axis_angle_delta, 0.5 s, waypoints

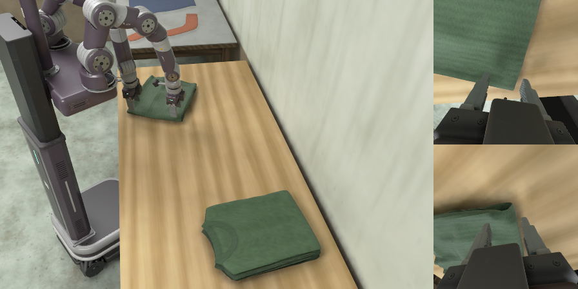R 392 -204 864, 12 9 -99, -79 -59 -15, 57. L 273 -39 859, 12 10 -99, -80 -58 -15, 59. Base. Camera -454 -1396 1955, 51 54 -67, 75 -66 4

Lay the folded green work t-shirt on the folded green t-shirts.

right position: 0.0 0.4 -4.1; rotation: 0.38 0.78 0.50 0.1
left position: 0.0 0.2 -3.7; rotation: -0.89 -0.22 -0.39 0.1
